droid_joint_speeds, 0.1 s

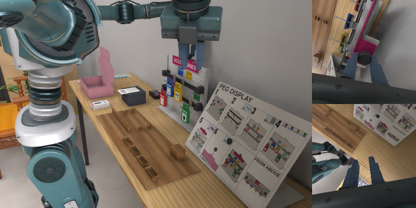R joints 55 112 -39 128 -57 75 -30, 306 -354 440, 25 33 -91, 79 -62 -1, 22. L joints 87 22 -79 49 82 -96 -48, 620 210 324, -1 -1 -100, 96 27 -1, 27. Torso joints 499. Base. Camera 31 -830 574, 34 85 -39, 93 -37 0

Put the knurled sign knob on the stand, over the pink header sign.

[0.00, -0.01, 0.01, 0.00, 0.00, 0.01, 0.01, 0.80, 0.08, 0.09, -0.22, 0.11, 0.22, 0.11, -1.96, 1.00, -0.003, 0.000, 0.000, 0.00]
